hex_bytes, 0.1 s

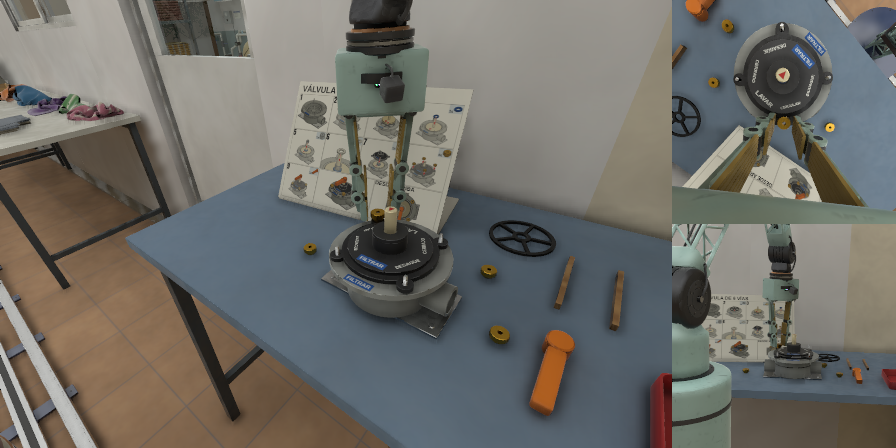R 56 283 495, 0 100 0, -100 0 4, 35. Base. Camera 406, -3 54 84, 100 6 0

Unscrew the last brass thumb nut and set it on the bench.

8078007FE8057FC809ED8800800800
